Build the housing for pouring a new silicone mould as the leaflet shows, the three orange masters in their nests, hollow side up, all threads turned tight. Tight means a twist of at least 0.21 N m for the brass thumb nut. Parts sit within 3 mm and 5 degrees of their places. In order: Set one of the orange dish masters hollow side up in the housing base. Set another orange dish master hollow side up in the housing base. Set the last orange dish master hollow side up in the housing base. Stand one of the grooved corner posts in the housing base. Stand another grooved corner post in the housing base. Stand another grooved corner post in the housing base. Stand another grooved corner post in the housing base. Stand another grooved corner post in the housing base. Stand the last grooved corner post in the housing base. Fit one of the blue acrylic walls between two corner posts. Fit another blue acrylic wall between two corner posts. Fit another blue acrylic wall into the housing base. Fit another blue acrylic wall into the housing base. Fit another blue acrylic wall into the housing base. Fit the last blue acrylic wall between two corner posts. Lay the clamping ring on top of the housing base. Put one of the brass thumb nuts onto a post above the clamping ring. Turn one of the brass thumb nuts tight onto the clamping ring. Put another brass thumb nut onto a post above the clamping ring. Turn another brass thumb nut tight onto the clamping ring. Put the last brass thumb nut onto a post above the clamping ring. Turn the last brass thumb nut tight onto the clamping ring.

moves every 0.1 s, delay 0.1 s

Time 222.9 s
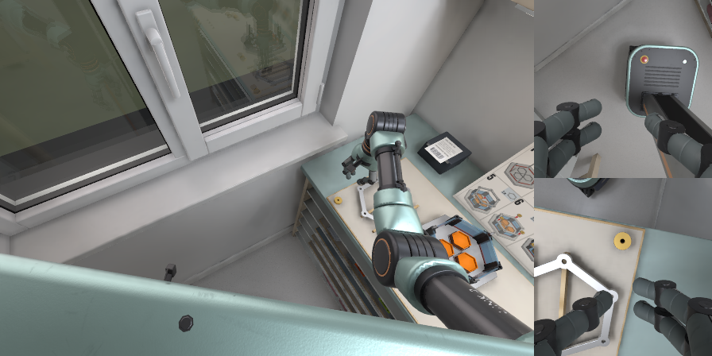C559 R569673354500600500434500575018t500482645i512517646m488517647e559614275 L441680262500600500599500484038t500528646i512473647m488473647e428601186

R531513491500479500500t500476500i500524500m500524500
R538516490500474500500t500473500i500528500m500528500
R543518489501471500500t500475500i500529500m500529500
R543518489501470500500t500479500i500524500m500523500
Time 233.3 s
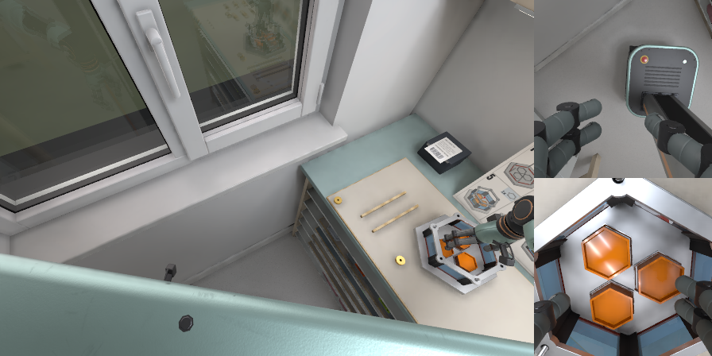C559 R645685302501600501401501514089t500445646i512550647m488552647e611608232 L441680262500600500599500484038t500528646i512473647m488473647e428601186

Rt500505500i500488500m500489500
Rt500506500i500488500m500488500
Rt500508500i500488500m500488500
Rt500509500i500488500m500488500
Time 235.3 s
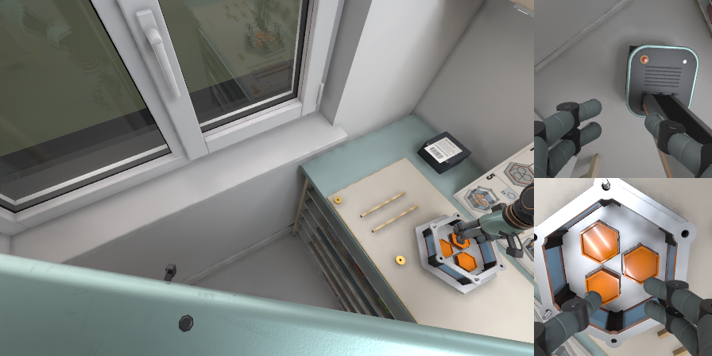C559 R636673307501600501400501506037t500472645i512526647m488527646e612607231 L441680262500600500599500484038t500528646i512473647m488473647e428601186

R450498527499487500500
R447499528500486500500
R448499527500486500500
R449499527500486501500
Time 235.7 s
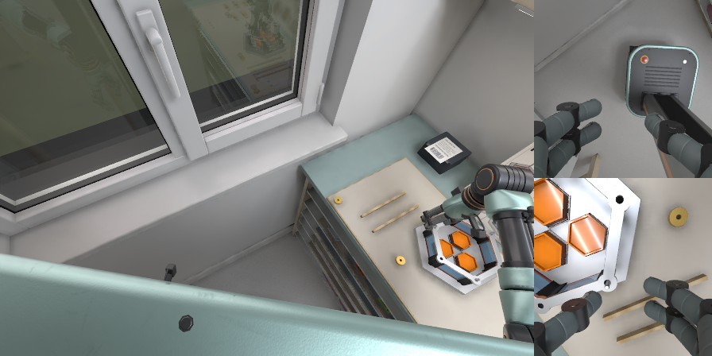C559 R615672319501600501401501486037t500472645i512526647m488527646e597617241 L441680262500600500599500484038t500528646i512473647m488473647e428601186

R449499526500487501500
R449499527500487500500
R448499528500486500500
R448500527500486500500
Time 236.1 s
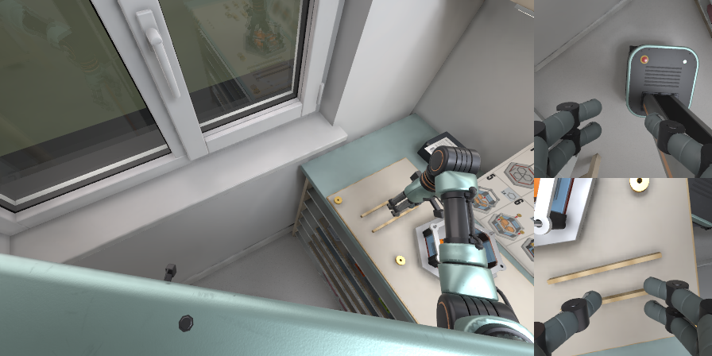C559 R594672330500600500406501467037t500472645i512526647m488527646e579622253 L441680262500600500599500484038t500528646i512473647m488473647e428601186

R448500527500486500500
R450500526500487500500
R452500525500487500500
R459508521500489500500
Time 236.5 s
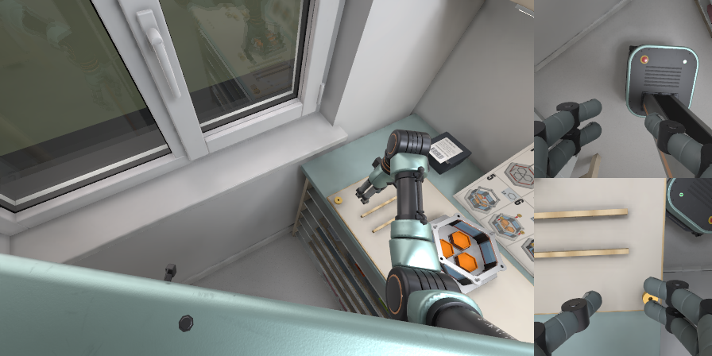C559 R576673341500600500413500451037t500472645i512526647m488527646e565622261 L441680262500600500599500484038t500528646i512473647m488473647e428601186

R466519517500491500500
R476530512500494500500
R486536507500496500500
R493535503
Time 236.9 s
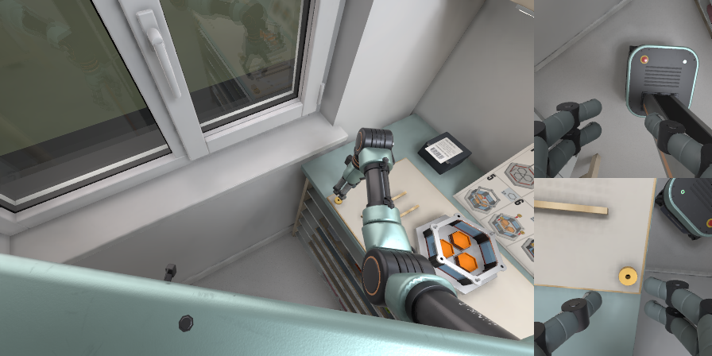C559 R562684348501600499420500440037t500472645i512526647m488527646e554618270 L441680262500600500599500484038t500528646i512473647m488473647e429601186

R498527500
R500515499
R501505499
hold
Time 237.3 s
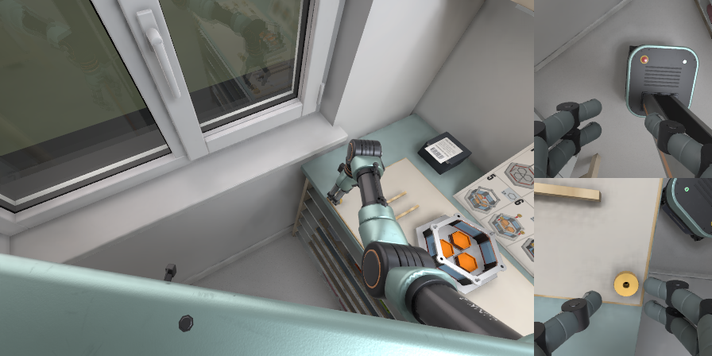C559 R561692348500600499420500440037t500472645i512526647m488527646e555617271 L441680262500600500599500484038t500528646i512473647m488473647e428601186

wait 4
R501499499
hold
hold
R500500499500499500500
R499505498501494500500
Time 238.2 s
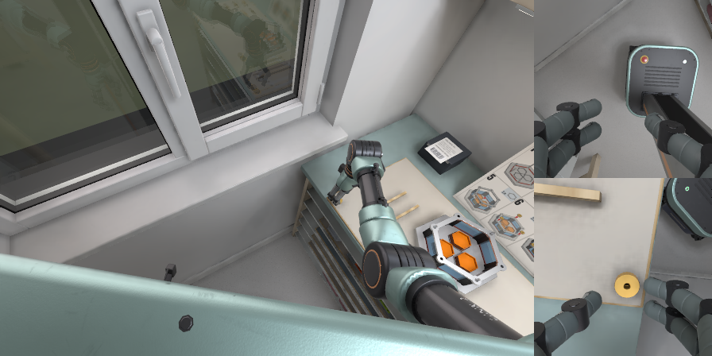C559 R562693348500600499420500440037t500472645i512526647m488527646e555617271 L441680262500600500599500484038t500528646i512473647m488473647e428601186

R499511497501490501500
R499516497500491501500
R500515499
R499510499
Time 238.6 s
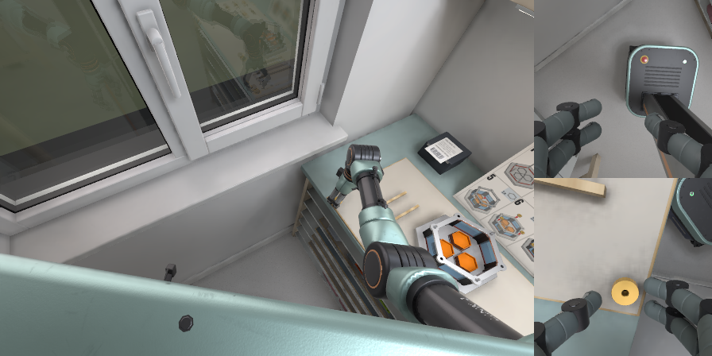C559 R561698348500600500427500431037t500472645i512526647m488527646e556616272 L441680262500600500599500484038t500528646i512473647m488473647e428601186

R500503499501500500500
R500499499
hold
hold
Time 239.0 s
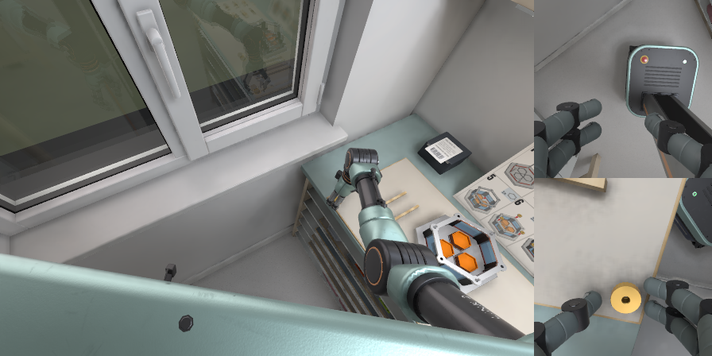C559 R561700348500600501427500431037t500472645i512526647m488527646e556616272 L441680262500600500599500484038t500528646i512473647m488473647e428601186

hold
hold
R499499499
hold
hold
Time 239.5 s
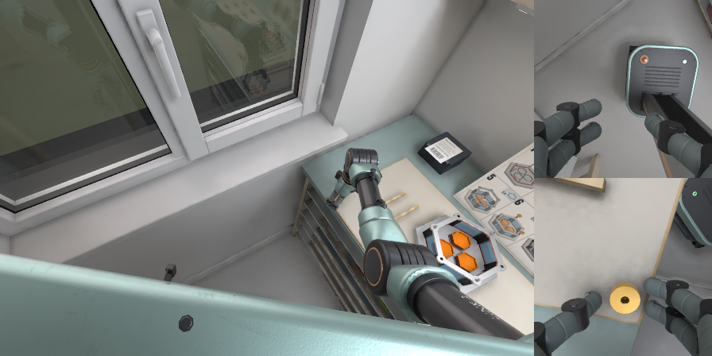C559 R561700348500600501427500431037t500472645i512526647m488527646e555616272 L441680262500600500599500484038t500528646i512473647m488473647e428601186

hold
Rt500505500i500495500m500496500
hold
Rt500505500i500495500
Rt500505500i500495500m500496500
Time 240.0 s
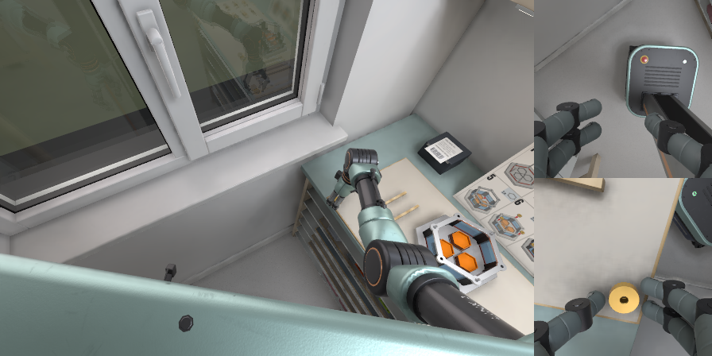C559 R561700348500600501427500431029t500477645i512522647m488523646e555616272 L441680262500600500599500484038t500528646i512473647m488473647e428601186

Rt500505500i500495500m500496500
Rt500505500i500495500m500496500
Rt500505500i500495500m500496500
Rt500499500i500499500m500496501
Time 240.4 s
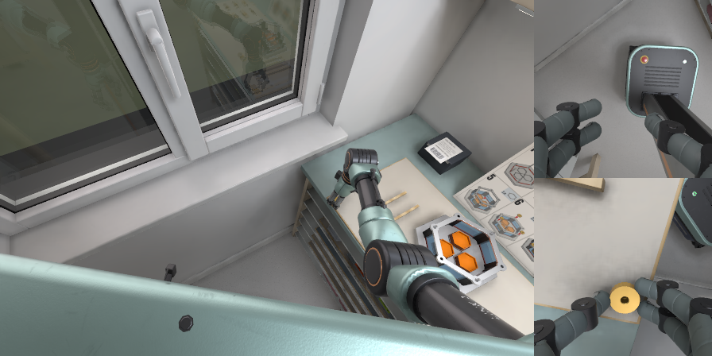C559 R561700348500600501427500431021t500481646i512518647m488519646e555616272 L441680262500600500599500484038t500528646i512473647m488473647e428601186

Rt500499500m500496501
Rt500502499i500498499m500500499
Rt500508498i500495499m500498499
Rt500512496i500493498m500496498
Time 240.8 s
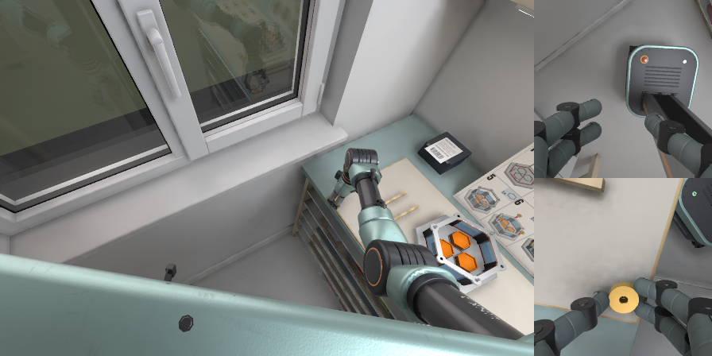C559 R561700348500600501427500431020t500481646i512518647m488518646e555616272 L441680262500600500599500484038t500528646i512473647m488473647e428601186

R501492499
R501478499t500509497i500492497m500494498
R503462498500499500500
R506451495i500491497m500493498
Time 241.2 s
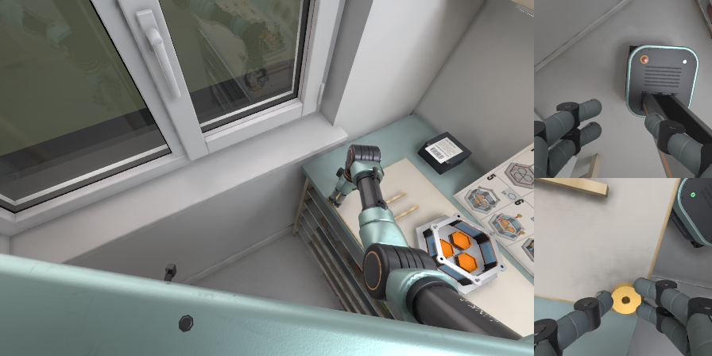C559 R561692347500600501428500431018t500483645i512517647m488518646e555618269 L441680262500600500599500484038t500528646i512473647m488473647e428601186

R513450492500498500500t500510497i500491497
R521456490500497500500t500511496i500490497m500492497
R530469486499495500500t500512495m500492497
R537483483499494500500
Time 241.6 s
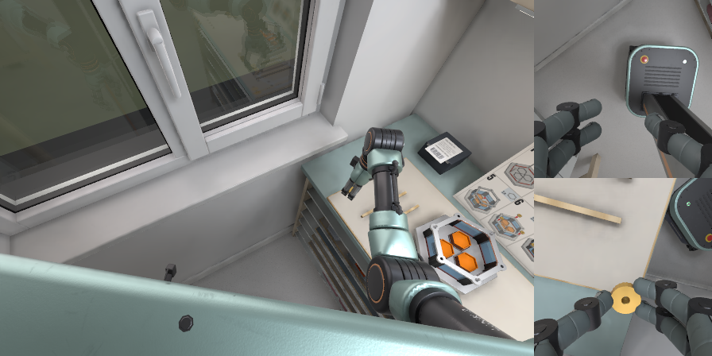C559 R570674344500600501431500428017t500483645i512517647m488518646e559621265 L441680262500600500599500484038t500528646i512473647m488473647e429601186

R546493478499493500500
R553497475500493500500t500511496i500489496
R556498473500492500500
R557499472500491500500
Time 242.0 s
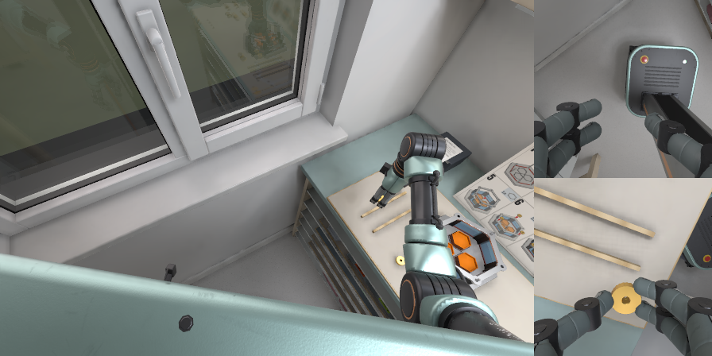C559 R591672334500600500439500421017t500483645i512517647m488518646e576622256 L441680262500600500599500484038t500528646i512473647m488473647e428601186

R556500473500491500500
R556499473500492500500
R553499475500492500500
R548501477500493499500
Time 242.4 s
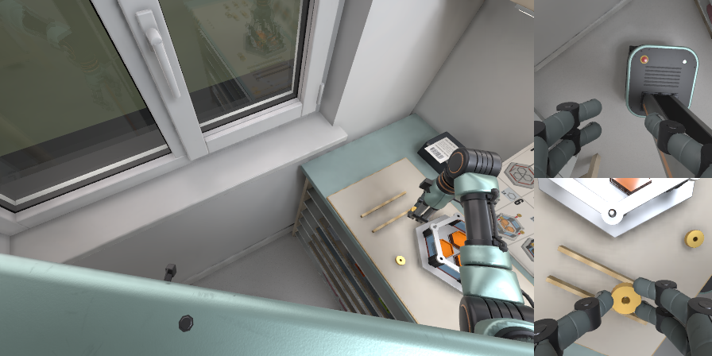C559 R614672323499600500449500414017t500483645i512517647m488518646e595618246 L441680262500600500599500484038t500528646i512473647m488473647e428601186

R537505482500495499500
R524509487500496500500
R512509493
R505504497
